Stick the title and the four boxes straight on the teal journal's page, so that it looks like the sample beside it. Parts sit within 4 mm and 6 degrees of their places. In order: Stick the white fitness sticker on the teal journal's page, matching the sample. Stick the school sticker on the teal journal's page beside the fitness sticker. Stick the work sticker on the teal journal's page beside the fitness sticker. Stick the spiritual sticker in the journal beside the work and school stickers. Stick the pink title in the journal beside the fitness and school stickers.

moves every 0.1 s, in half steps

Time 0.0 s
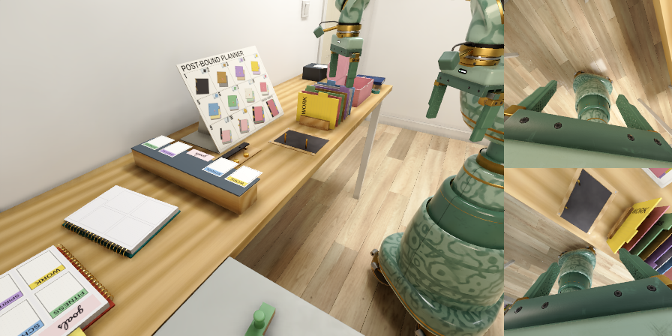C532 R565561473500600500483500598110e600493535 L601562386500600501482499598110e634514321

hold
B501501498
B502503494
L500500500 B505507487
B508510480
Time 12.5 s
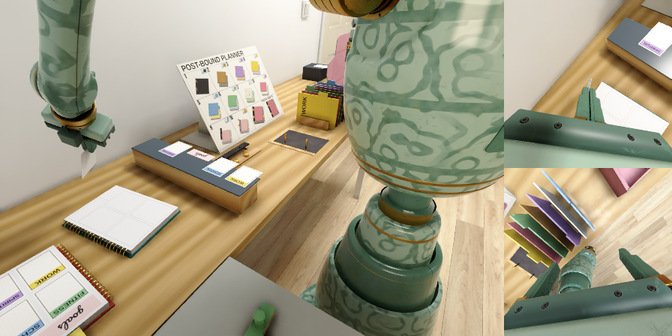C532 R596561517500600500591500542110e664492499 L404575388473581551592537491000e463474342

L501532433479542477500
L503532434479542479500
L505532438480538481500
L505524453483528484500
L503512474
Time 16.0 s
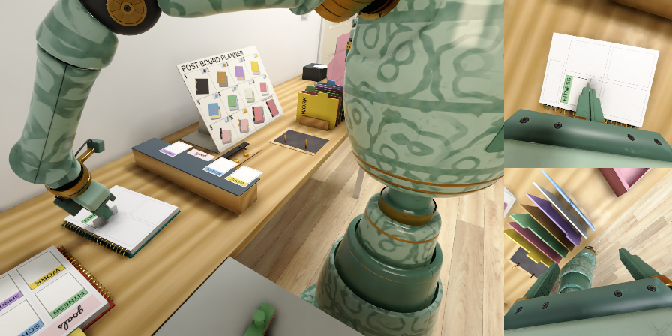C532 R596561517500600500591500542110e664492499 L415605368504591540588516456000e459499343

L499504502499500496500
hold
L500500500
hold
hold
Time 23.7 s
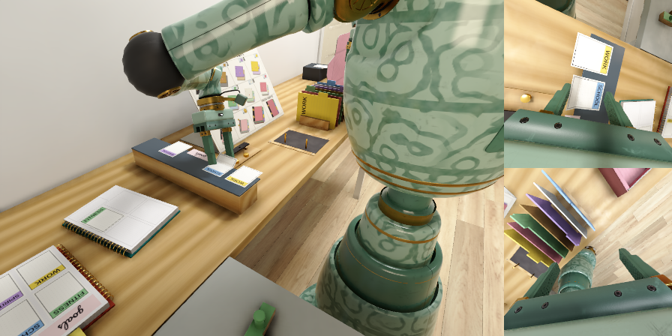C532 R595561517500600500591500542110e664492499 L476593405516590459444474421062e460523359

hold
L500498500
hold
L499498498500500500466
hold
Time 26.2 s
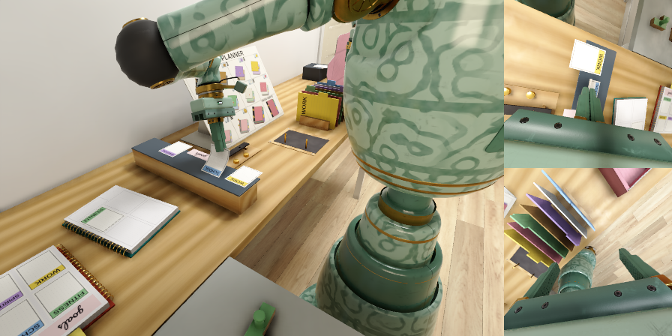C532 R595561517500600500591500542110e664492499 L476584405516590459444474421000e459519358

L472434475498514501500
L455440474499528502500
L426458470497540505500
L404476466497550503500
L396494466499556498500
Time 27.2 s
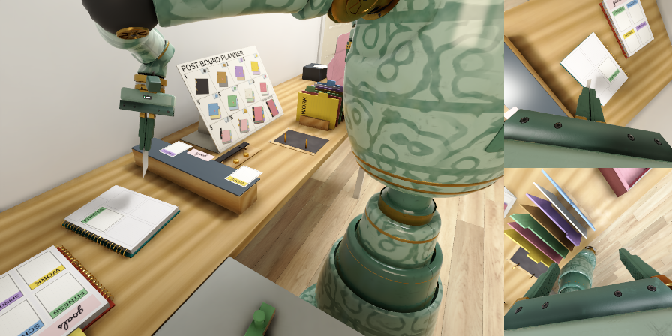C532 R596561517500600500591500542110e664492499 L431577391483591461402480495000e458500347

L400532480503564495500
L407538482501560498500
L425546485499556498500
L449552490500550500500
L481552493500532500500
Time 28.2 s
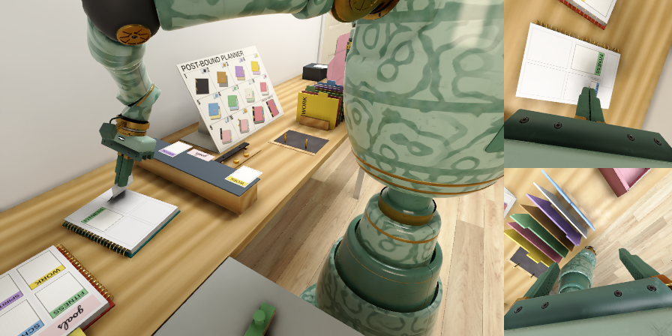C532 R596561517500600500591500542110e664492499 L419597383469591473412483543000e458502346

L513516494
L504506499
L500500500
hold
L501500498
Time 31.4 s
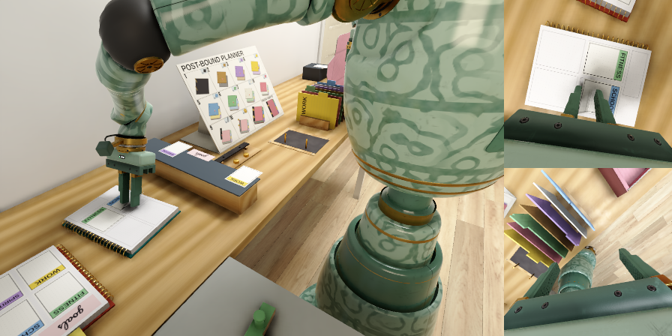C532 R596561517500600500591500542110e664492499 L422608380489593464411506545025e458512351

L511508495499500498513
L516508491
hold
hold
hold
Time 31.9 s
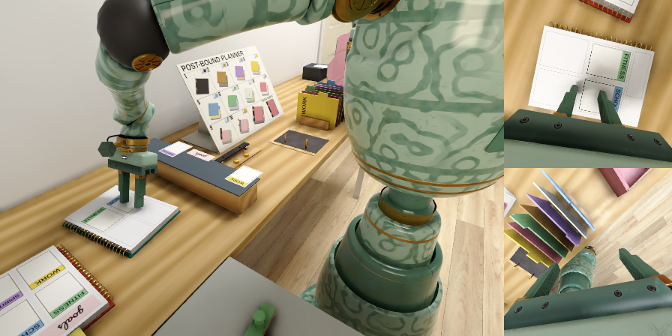C532 R596561517500600500591500542110e664492499 L424608379488593464411506545038e458511350

hold
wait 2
L503498497
L498490499
L473490508501500502500
L455498518502500506500
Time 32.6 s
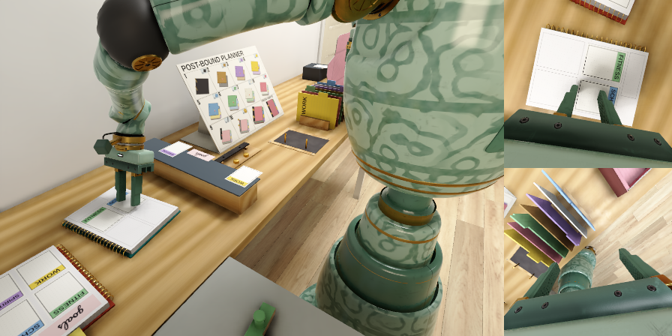C532 R596561516500600500591500542110e664492499 L420606380488593464411506545038e458511351

L467510514
L487518504501500504500
L498512499
L499512498503500503500
L498510499504500505500
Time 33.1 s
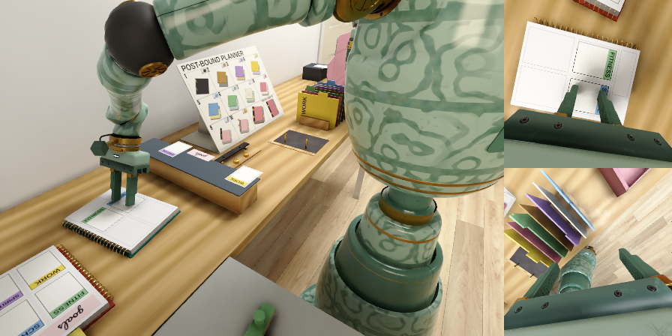C532 R596561517500600500591500542110e664492499 L417608381485593466410502544037e458514353

L499510498504500507500
hold
hold
L499510498501500502500
hold
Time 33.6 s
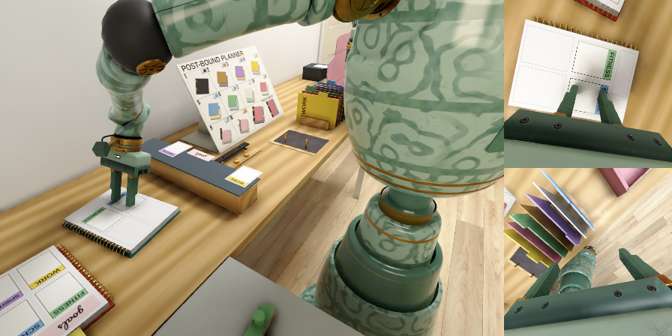C532 R596561517500600500591500542110e664492499 L417608382482593467410499544038e458513352

hold
L499492498
L501470498500502500500
L512446498500506492500
L531434499498512480500
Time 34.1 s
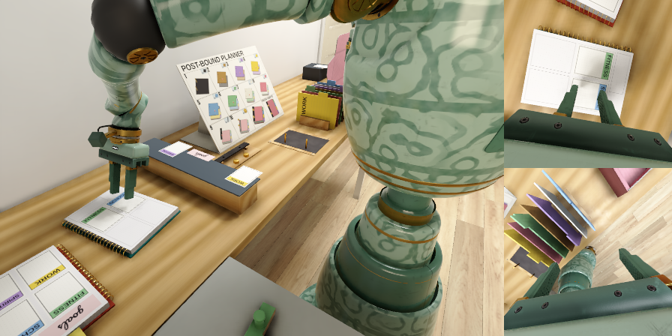C532 R595561517500600500591500542110e664492499 L419600381485593467412502547038e458508349

L558442499498516471500
L581454499497518468500
L596466499495516470500
L600472499496514472500
L604476500496512474500
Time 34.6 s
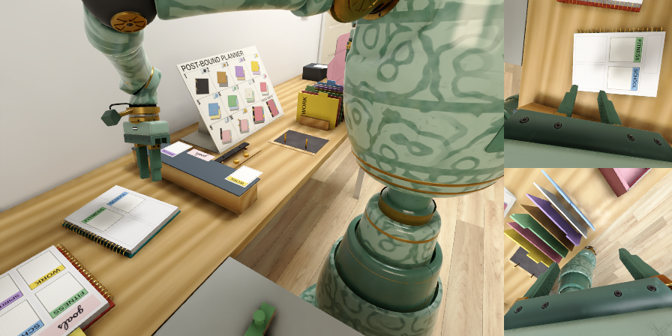C532 R596561517500600500591500542110e664492499 L438591381502594466422523558038e459498345

L606478500497512476500
L607480502498512478500
L607482503497512476500
L608482505495512476500
L609480509495512476500
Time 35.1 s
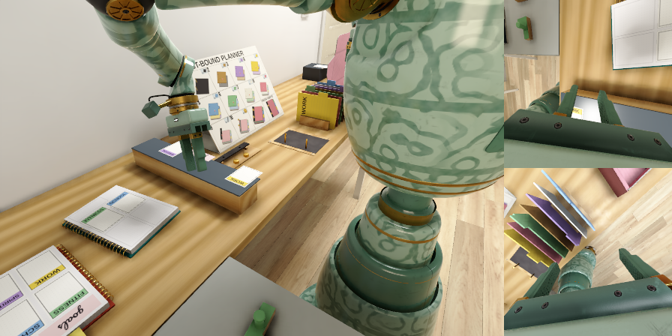C532 R596561517500600500591500542110e664492499 L468585382518591461436540566038e459495343

L612478511496512474500
L612476512496512474500
L610474519496516472500
L606470527494520473500
L599464537491526476500
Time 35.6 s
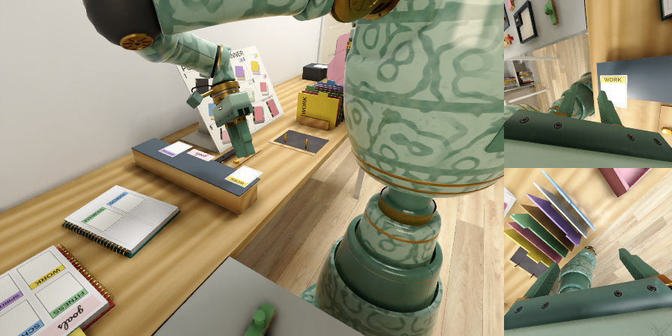C532 R596561517500600500591500542110e664492499 L495578388531583454458556572038e458503347

L590460544489532483500e496590578
L583458548486536488500e500588606
L573462547483542491500
L541476534476546490500
L506492521470550490500e506500624
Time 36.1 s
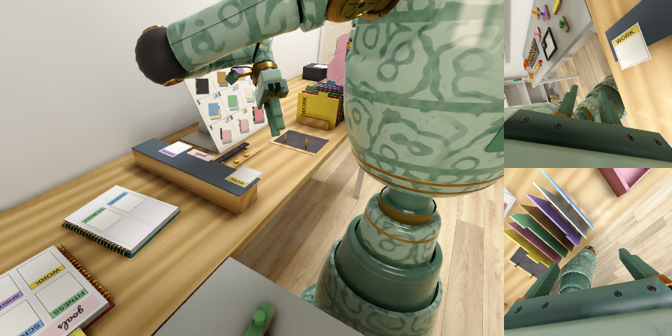C532 R596561517500600500591500542110e664492499 L512570398518571432491570571038e459523375

L471512515466548491500e503466616
L449528519465546494500e509454614
L438538523469540495500e517460599
L437540525474534495500
L440538522480526496500
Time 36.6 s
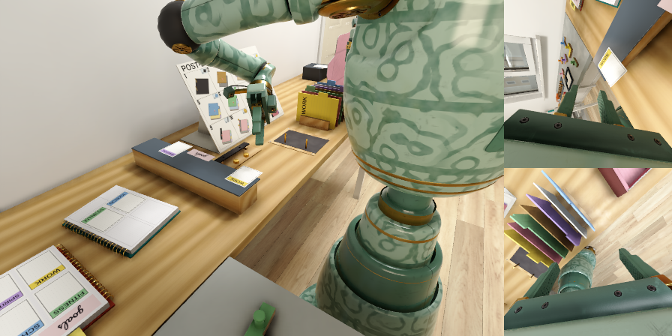C532 R596561517500600500591500542110e664492499 L500577404495550413516586548038e462514402

L443536519484522496500
L449536517487520498500
L456532515489518499500
L474520510494512500500
L490506503
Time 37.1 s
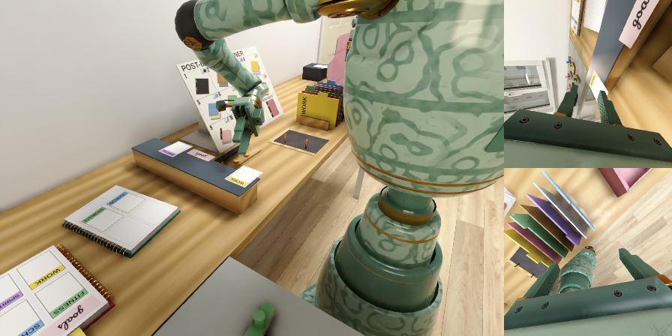C532 R596561517500600500591500542110e664492499 L487585408482539410525591534038e468514413

hold
hold
L499500498500500500500
hold
L508504498
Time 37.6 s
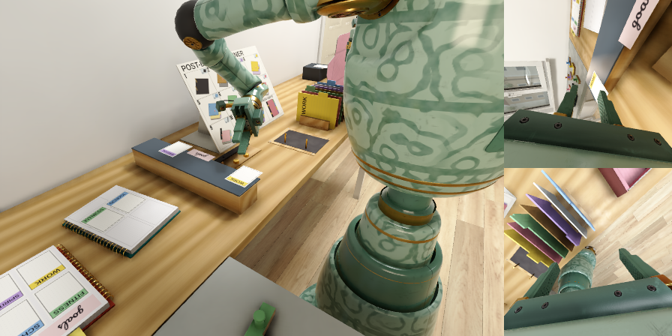C532 R596561517500600500591500542110e664492499 L487585408481539410525591534038e468514413

L521514494
L530522489
L531524486
L529524485
L526526484
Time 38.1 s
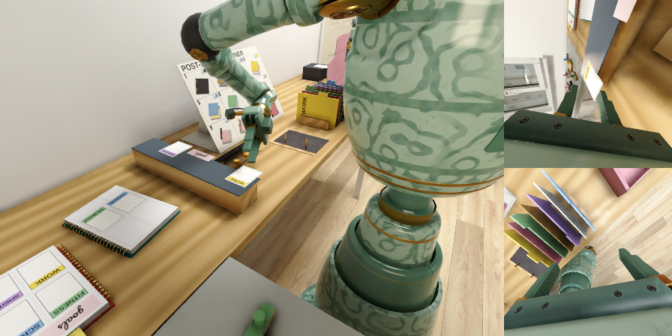C532 R596561517500600500591500542110e664492499 L494591405481539410525591534038e470520413

L520524482
L510520478
L499514475
L493510477
L493506483
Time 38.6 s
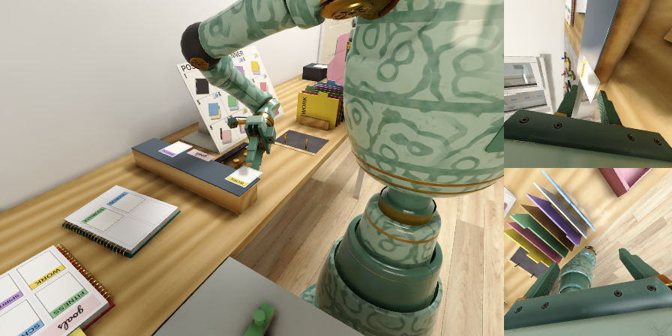C532 R596561517500600500591500542110e664492499 L495595400481539410525591534038e470524410

L497502490
hold
hold
hold
L500500500500500500462
hold
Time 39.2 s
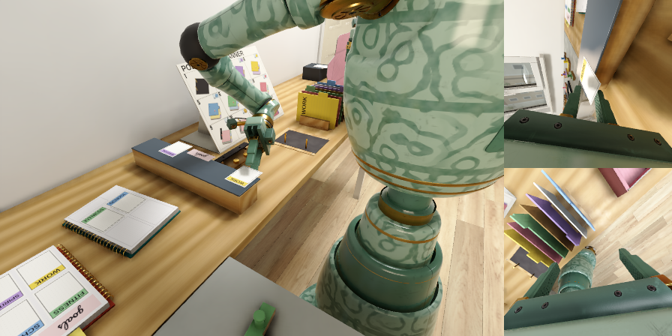C532 R596561517500600500591500542110e664492499 L495595399481539410525591534011e469524409

hold
hold
L499494498
L499486496
L495476491
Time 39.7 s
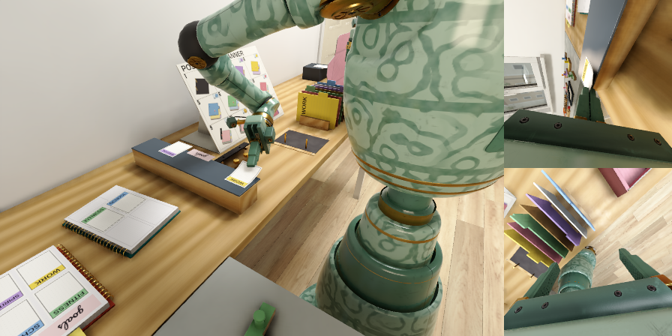C532 R596561517500600500591500542110e664492499 L495593399481539410525591534000e469524409

L492468486
L488460481500496500500e476476474
L484454475499490502500e473474464
L483456472496478507500
L485464469492462515500
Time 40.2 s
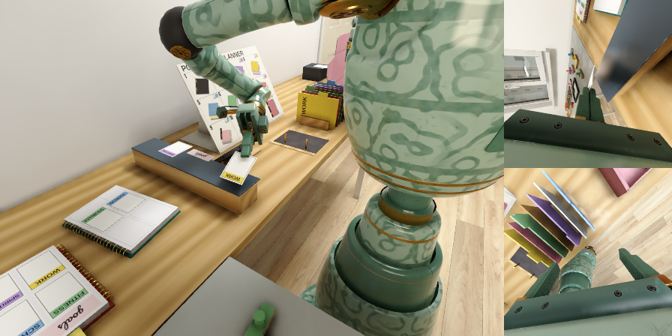C532 R596561517500600500591500542110e664492499 L492584394488538408520591536000e462517401

L485470469491450517500
L481472466489442520500
L479474465489440520500
L477476465489440520500
L473478466490440522500
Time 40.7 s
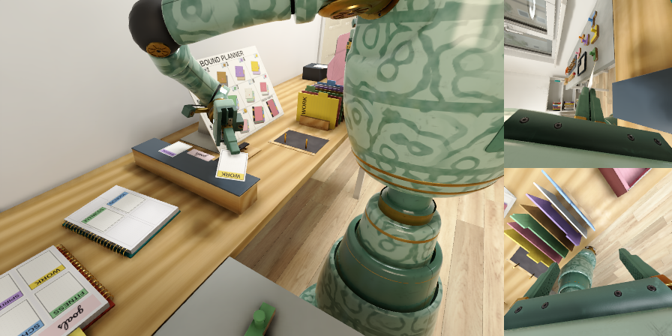C532 R596561517500600500591500542110e664492499 L486576385533531411484595527000e456512382

L474482468490440522500
L472486471490440522500
L474492474490440522500
L475496478487442525500
L476498482483446528500
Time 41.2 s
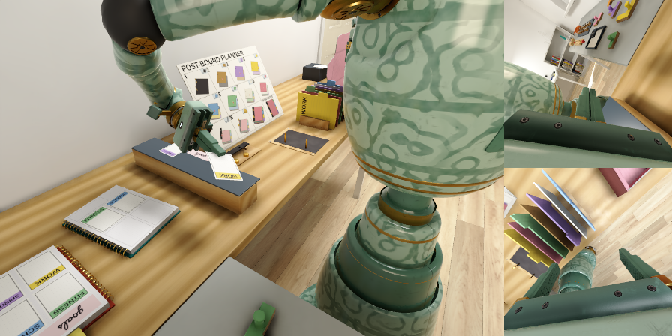C532 R596561517500600500591500542110e664492499 L479574378568534435455590500000e455508362

L477500486480448531500
L478500488478448532500
L476500488478448532500
L474502491479448533500
L472502492477450534500
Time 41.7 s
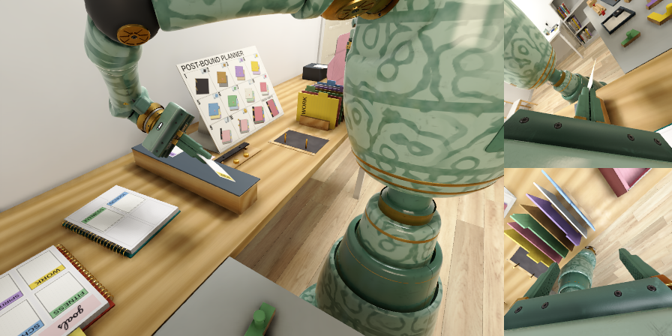C532 R595561517500600500591500542110e664492499 L473574375581546463441570459000e457503350

L472502492476448532500
L471504492478448532500
L469504493479448533500
L467504493479448533500
L465502494479448533500
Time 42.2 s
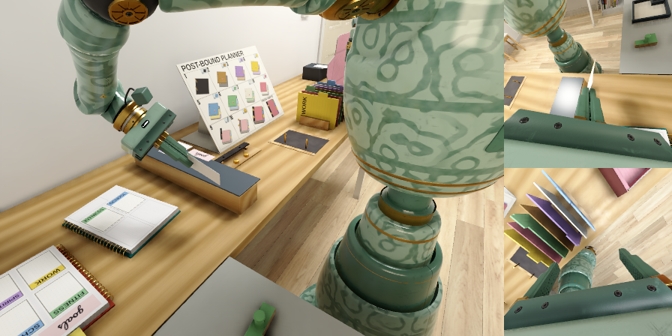C532 R595561517500600500591500542110e664492499 L465575374577563487451544425000e461496339

L464502492476448532500
L464504492476448532500
L462504492479448533500
L462504491479448533500
L462502491479448533500e527484463
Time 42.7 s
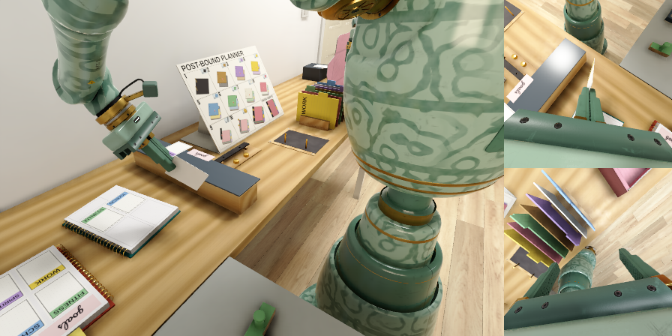C532 R596561517500600500591500542110e664492499 L456577372557582503483516403000e467489329

L462502491478448532500e527488465
L461502489478448532500
L461502489478448532500
L461502487477446534500
L462502486479448533500
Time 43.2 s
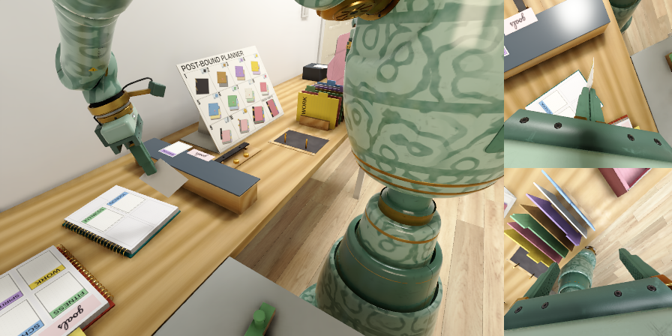C532 R596561517500600500591500542110e664493499 L444578368525597504532496405000e473485322

L458502485479448535500
L452504485482448537500e508496491
L447512482482450539500e501504498
L444518479485452540500
L444524481485452540500
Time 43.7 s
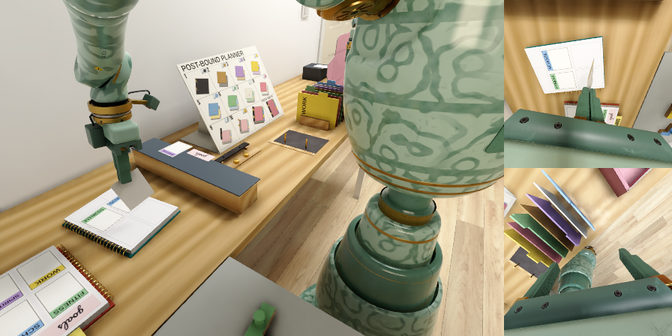C532 R596561516500600500591500542110e664493499 L431581364491599492571501429000e474485321

L451528481484452538500
L460532485484456538500
L473534487485460534500
L489538491491470526500
L507540489495484512500
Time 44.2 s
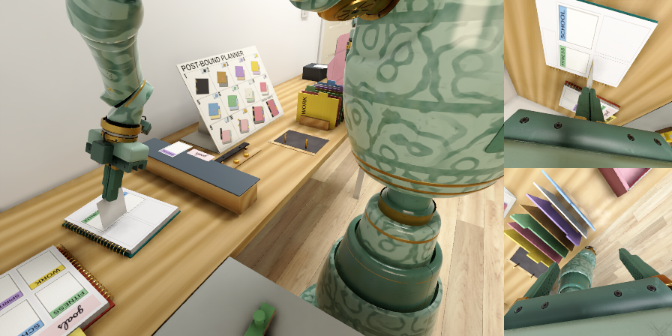C532 R595561517500600500591500542110e664493499 L423590361469592475588517455000e467489328

L521538487
L530528483
L532524482
L527524486
L519520492500500500500
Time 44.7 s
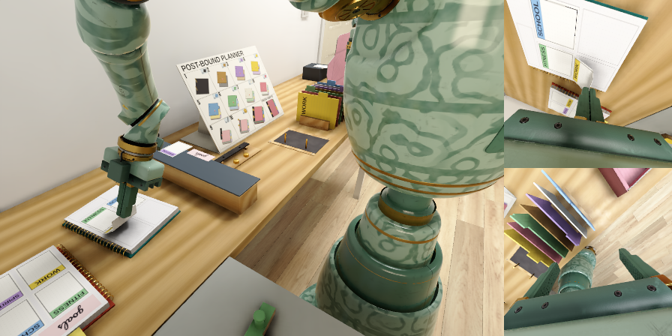C532 R596561517500600500591500542110e664493499 L430597357469591474588517456000e466491330

L509510495
hold
hold
hold
L504506501502502499500
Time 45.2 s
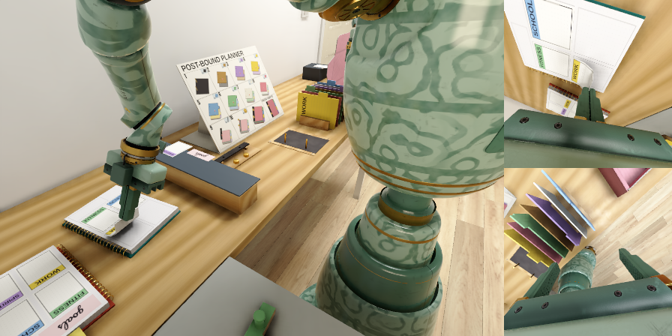C532 R596561517500600500591500542110e664493499 L431598357469591474588517456000e466491330

L508512500503502497500
L510518497
L507522496
L506522498
L504518499
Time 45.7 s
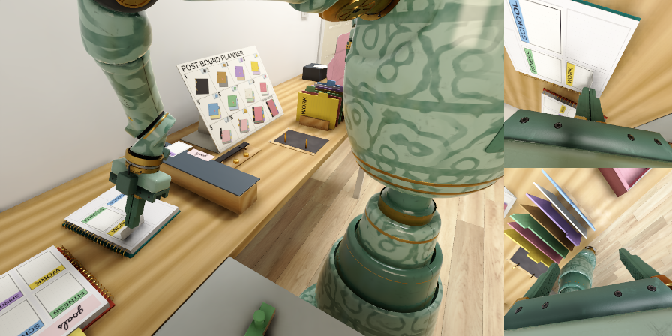C532 R595561517500600500591500542110e664493499 L433603357470592475588517456000e465492332

L502510499
hold
hold
hold
L500504500499500496524
L500504500498500494500
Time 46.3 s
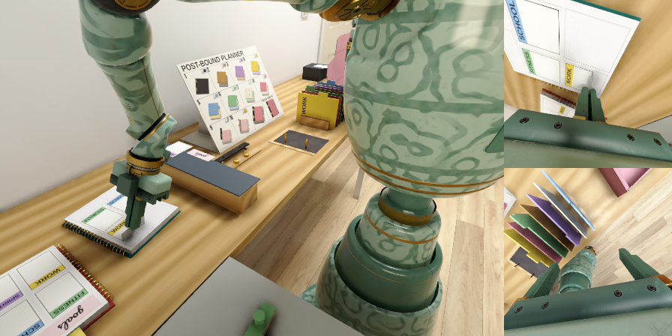C532 R596561517500600500591500542110e664493499 L433604356471592475588516456017e465493332

hold
L500500500
hold
hold
hold
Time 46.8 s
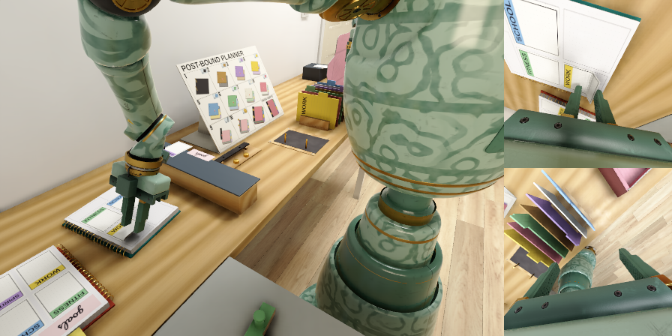C532 R596561517500600500591500542110e664493499 L433604357472593474588514456024e464493333

hold
hold
L508510493490500482500
L514520492481500466500
L513522496485500469500
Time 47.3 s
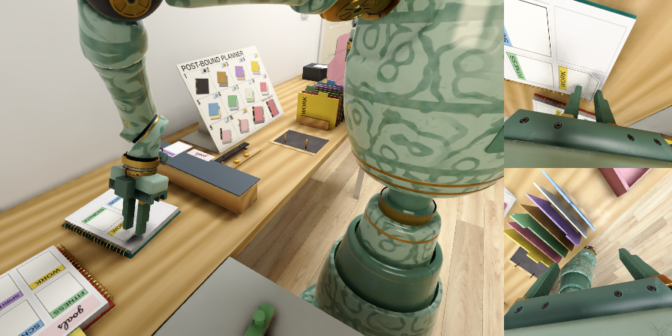C532 R596561516500600500591500542110e664493499 L434606356480593470589505455024e463495336

L508514500493500483500
L504506499
L504508499499500498500
hold
hold
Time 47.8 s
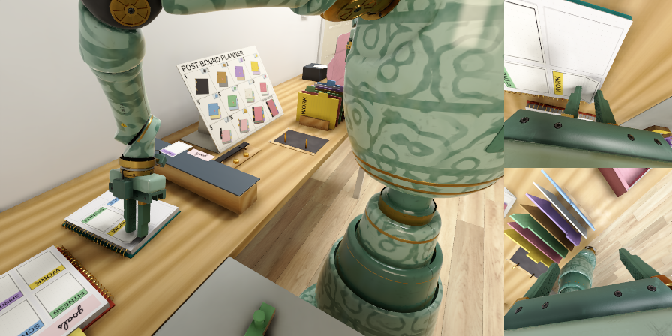C532 R596561517500600500591500542110e664493499 L435608356490593465589493455025e461497338

L509506495499500498513
L514506492
hold
L505506496
hold
